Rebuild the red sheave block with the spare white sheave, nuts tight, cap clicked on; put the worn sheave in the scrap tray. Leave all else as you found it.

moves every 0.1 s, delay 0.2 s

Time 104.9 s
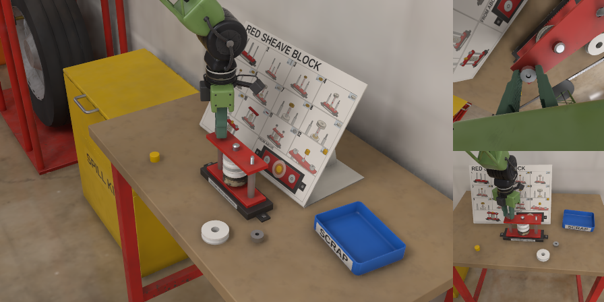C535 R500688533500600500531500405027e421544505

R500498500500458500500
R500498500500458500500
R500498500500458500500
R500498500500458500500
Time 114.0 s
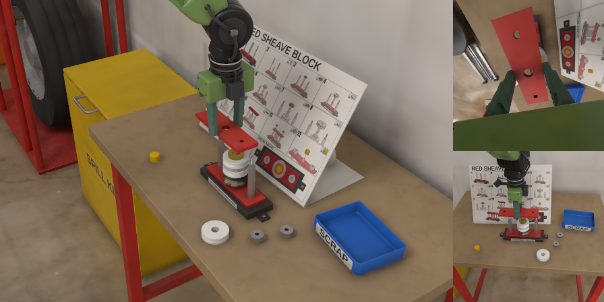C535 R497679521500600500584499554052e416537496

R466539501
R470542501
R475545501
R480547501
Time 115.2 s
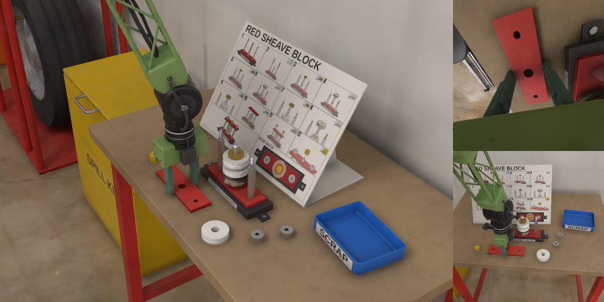C535 R478717522500600500584500554052e428551505

R500499500500500500508
hold
hold
hold
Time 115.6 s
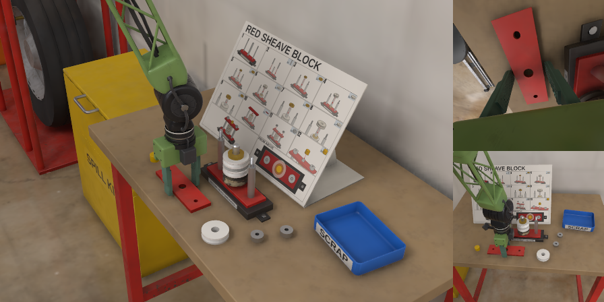C535 R478717522500600500584500554060e428551505

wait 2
R500487500
R500472500500500500503
R500456499
R502449500500500500509
R509446499
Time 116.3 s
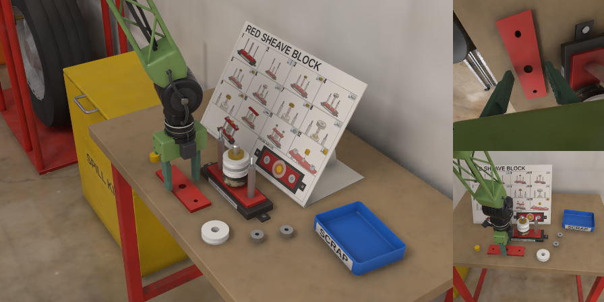C535 R478709522500600500584500554063e422544502

R518449499500500500503
R530456499
R539463499
R547477498
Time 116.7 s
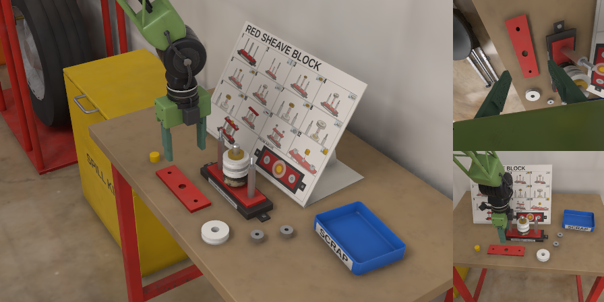C535 R483687521500600501584499554073e413534498

R550493497
R542516497
R530535498
R516546500
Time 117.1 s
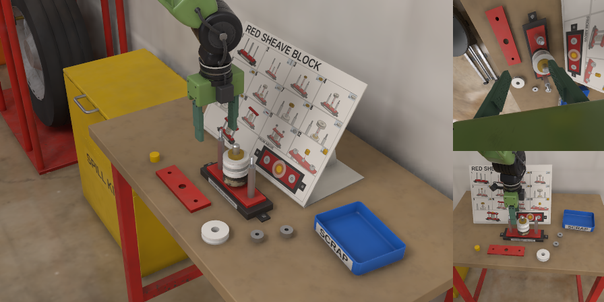C535 R504680520500600500584500554073e421541496

R506547500
R500537500
R499524500
R500511500
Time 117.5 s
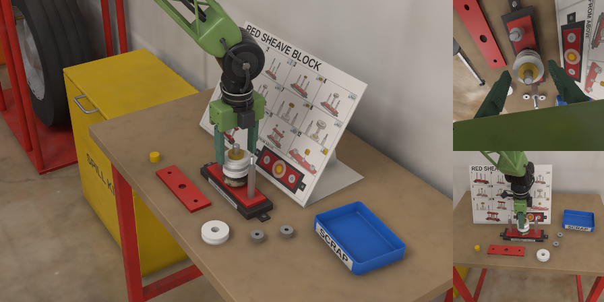C535 R508699520500600500584500554073e431552498

hold
hold
hold
R500500500500500500460
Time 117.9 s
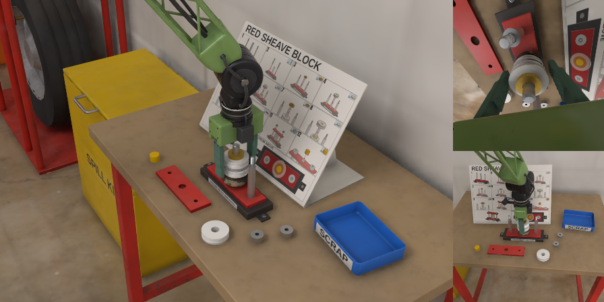C535 R508702520500600500584499554073e432554499

R500500500500500500460
R500500500499500500460
R500500500499500500460
R500500500500500500490
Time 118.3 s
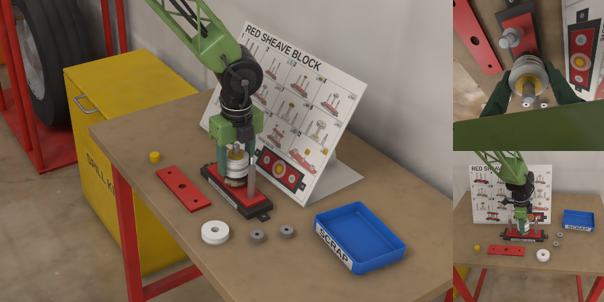C535 R508702520500600500584500554058e432554499

R500500500500500500490
R500500500500500500490
hold
hold
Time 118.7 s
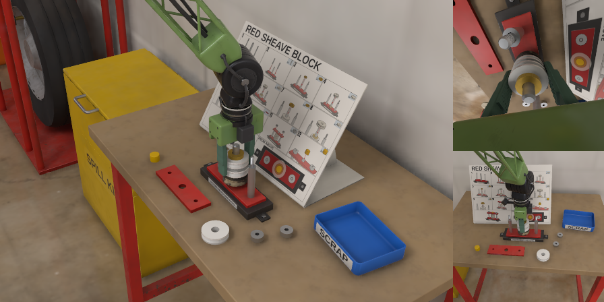C535 R508702520500600500584500554057e432554499

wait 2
R500488500
R500475500
R499460500
R500453500
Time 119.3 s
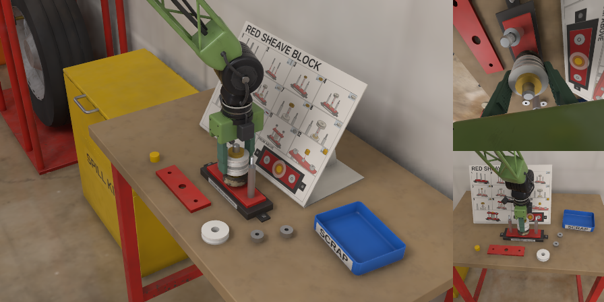C535 R508697520500600500584500554057e430551498

R500454500
R498461502
R492474511
R483486521
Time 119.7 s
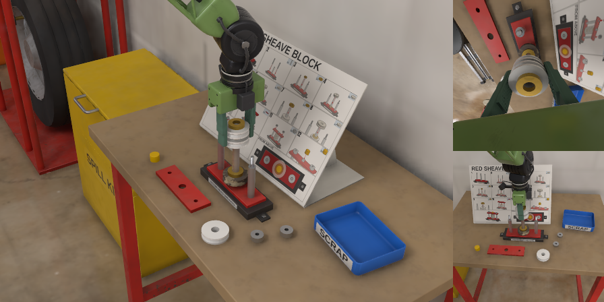C535 R508677521500600500584500554057e422542496

R476499532
R471508537
R469515538
R470519537
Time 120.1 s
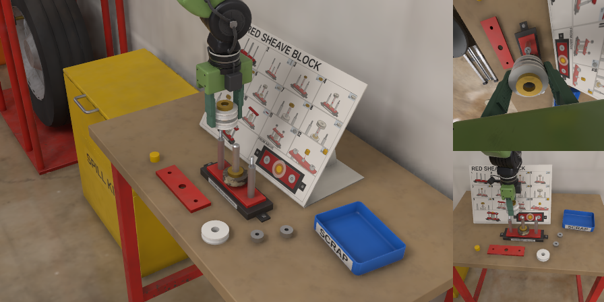C535 R497677535501600500584500554057e416538503

R473525535
R474530533
R477535529
R479538525
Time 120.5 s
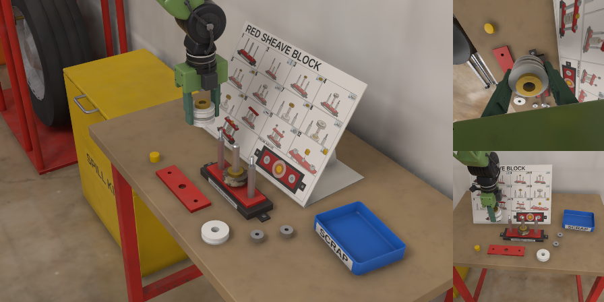C535 R487687548500600500584500554057e414541514

R484543520
R489545515
R493541509
R496533504
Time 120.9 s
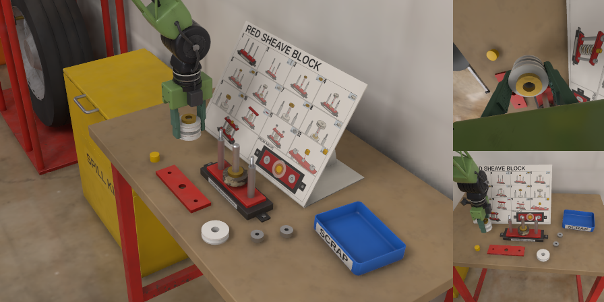C535 R479705557500600500584500554057e418550524

R499522501
R500514500
hold
hold
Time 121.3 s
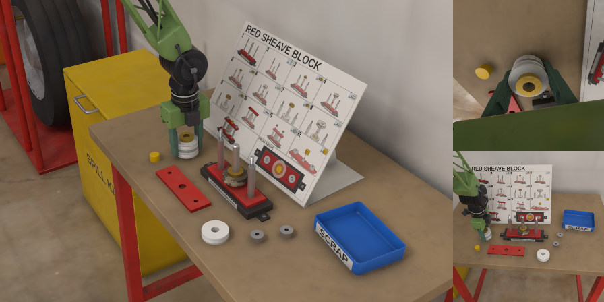C535 R479717558500600500584500554057e423557527

R500500500
R500500500
R500500500500500500512
hold
R500499500
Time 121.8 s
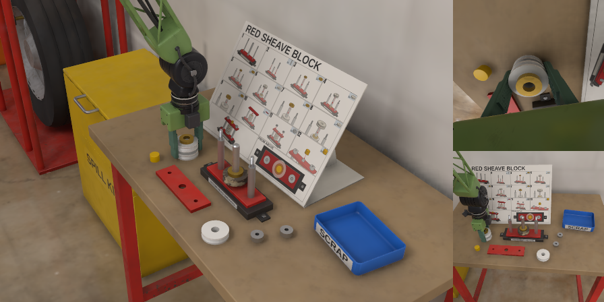C535 R478717558500600500584500554061e423557527

hold
hold
hold
R500488500
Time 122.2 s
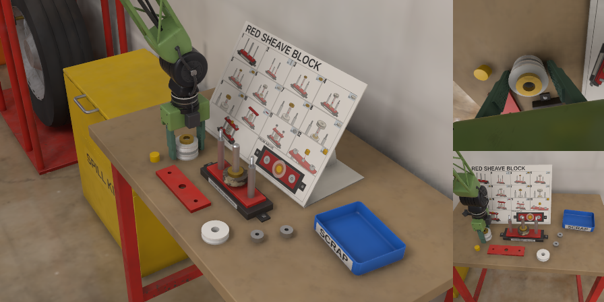C535 R478716558500600500584500554069e423556527

R500475500
R501462498500501500500
R504458495500502500497
R511457487500504500500
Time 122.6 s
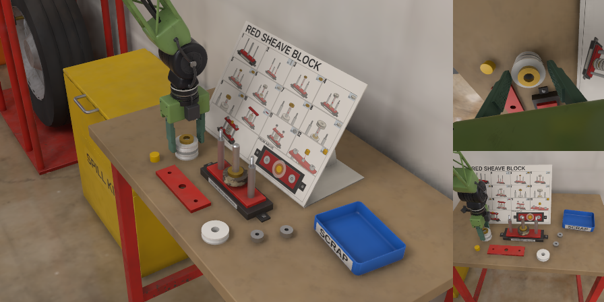C535 R479707557500600500584500554069e418550525

R517460478500506501489
R523466471500507501500
R526469468500507500490
R527474466500506500500
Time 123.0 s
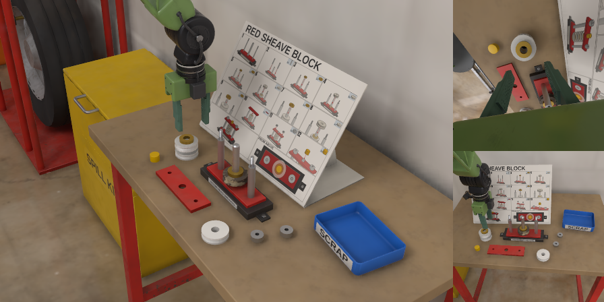C535 R485690549500600500588500547058e415542515

R529478464500506500493
R530483462500507500500
R530488462500507500500
R529501465500506500500
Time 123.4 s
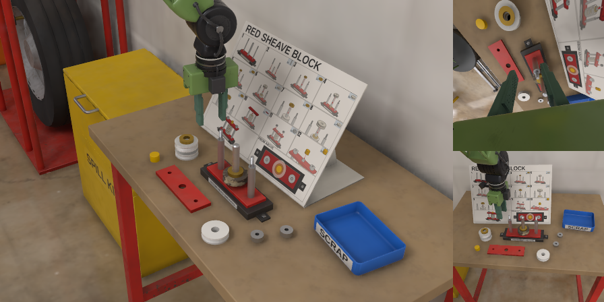C535 R497680534500600500593500538044e417539504

R525514469499506500500
R516530479499506500500
R508543490500506499500
R502546498500506499500
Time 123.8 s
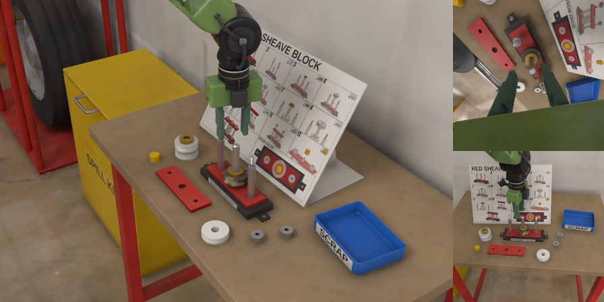C535 R508685521499600500596501529044e425545497

R500542500500505500500
R500531500500503500500
R500520500
R499509500
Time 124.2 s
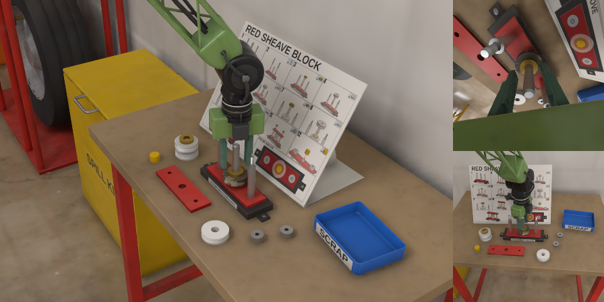C535 R509703520499600500597501522044e433555499

hold
hold
hold
R501500500500501500460
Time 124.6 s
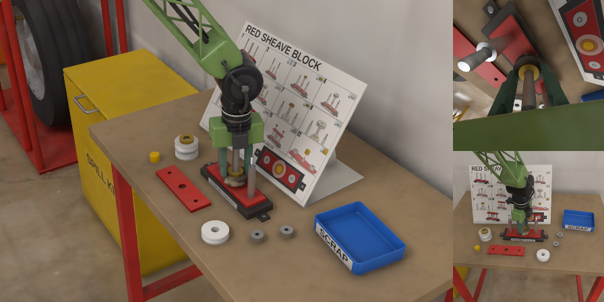C535 R508705520500600500597500522044e434556499

R501500500500501500460
R500500500500500500460
hold
hold
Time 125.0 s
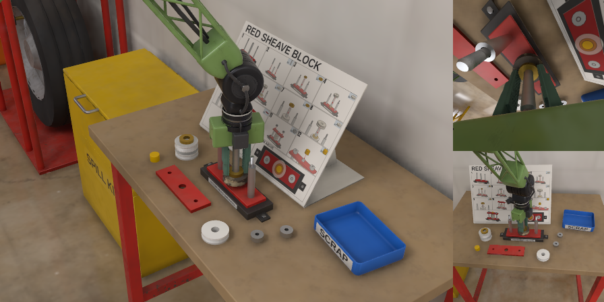C535 R508705520500600500598500522033e434556499

hold
hold
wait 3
R500486500
R500471500
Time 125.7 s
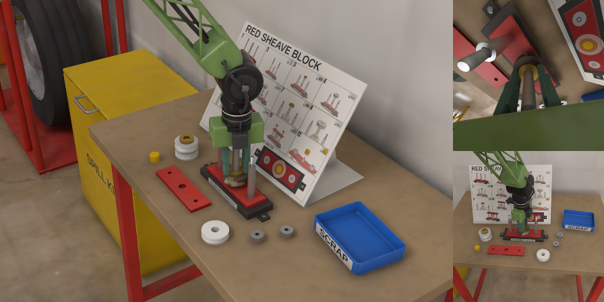C535 R508705520500600500598500522033e434556499

R500456500
R500452500
R499454500
R499463498
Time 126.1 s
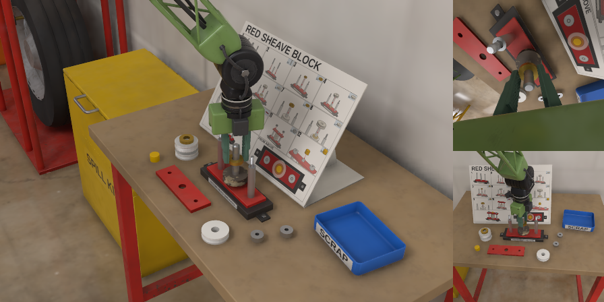C535 R509692521500600500598500522033e427547497

R497483490
R494501479
R490517467
R488526459
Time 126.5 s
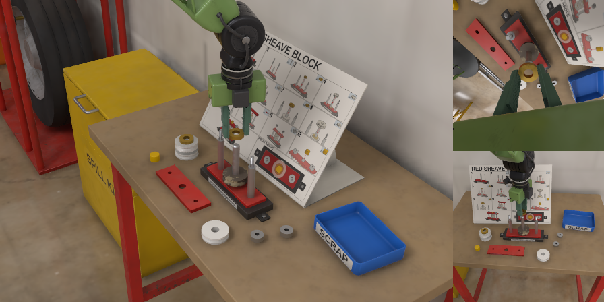C535 R507679518500600500598500522033e422541493

R487529455
R487530456
R487532457
R487531460
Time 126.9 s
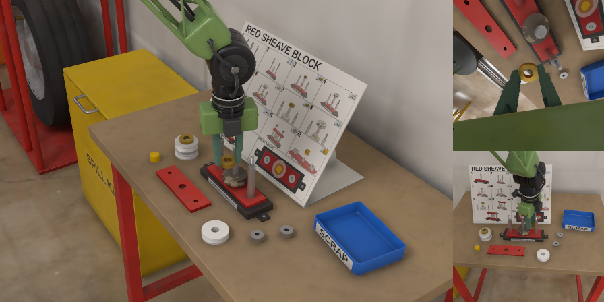C535 R502690500500600500598500522033e426543484

R490525469
R494518480
R497510491
R499504497
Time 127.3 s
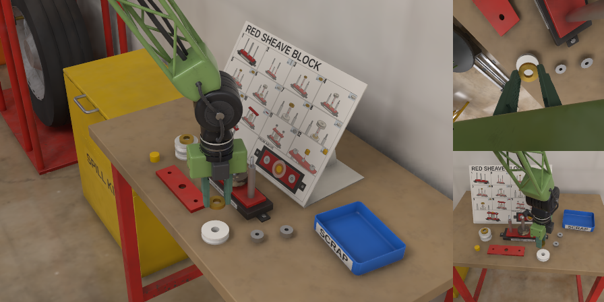C535 R498702485500600500598500522033e430546476

hold
hold
R501509499
R501517498
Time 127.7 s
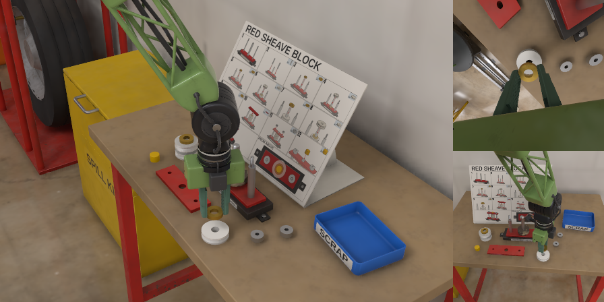C535 R497704484500600500598500522033e431547476

R501520499
R500515499
R500512500
R500510500
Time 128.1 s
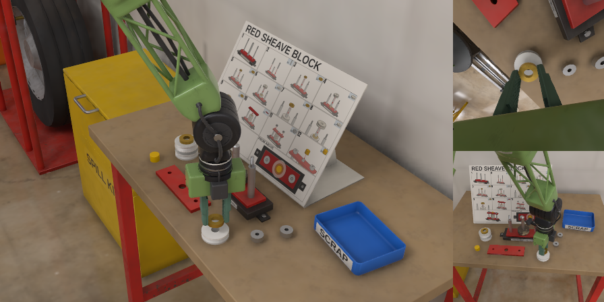C535 R497711483500600500598500522033e434551476

R500505500
R500502500
hold
hold
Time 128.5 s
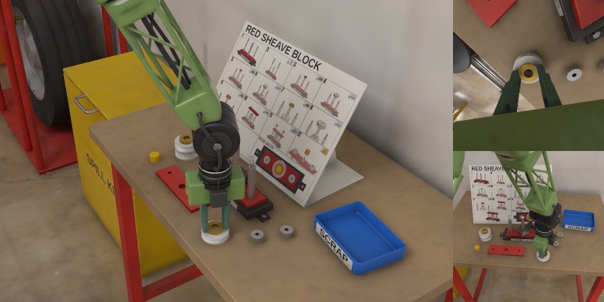C535 R498714483500600500598500522033e436553476

R500500500500500500510
R500499500500500500509
hold
hold
hold
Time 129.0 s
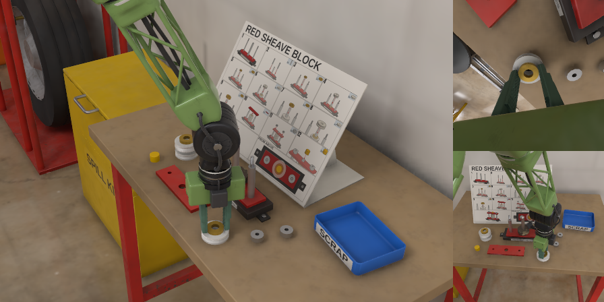C535 R498714483500600500598500522042e436553476

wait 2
R500488500
R500475501500500500503
R501461505
R503455509500500500511
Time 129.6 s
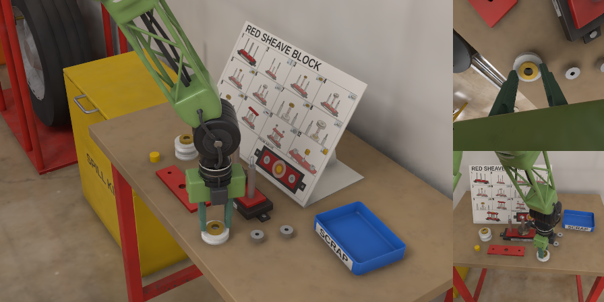C535 R498707483500600500598500522045e433550476

R505453516
R506455522500500500514
R509460530
R510465535500500500509
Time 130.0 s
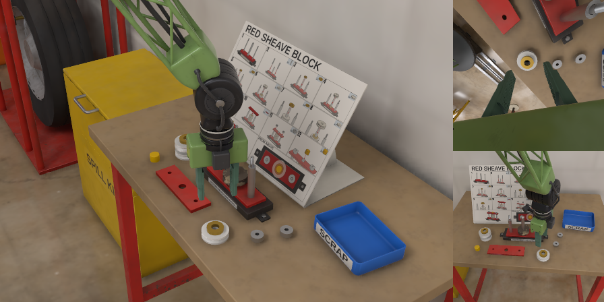C535 R500687491500600500598500522066e423540479

R512476541
R514488545
R514506544
R512522539
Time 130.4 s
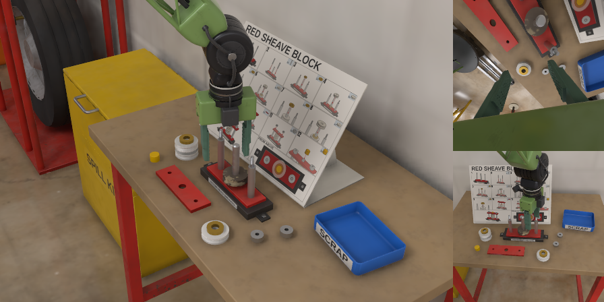C535 R505678509500600500598500522072e420538488

R508538529
R505545519
R503546509
R501543503
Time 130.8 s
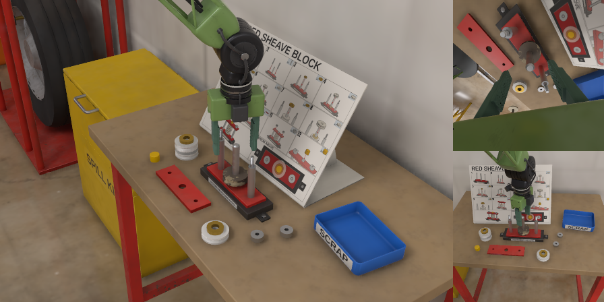C535 R508694520500600500598500522072e428549497

R500533500
R500520500
R500509500
hold
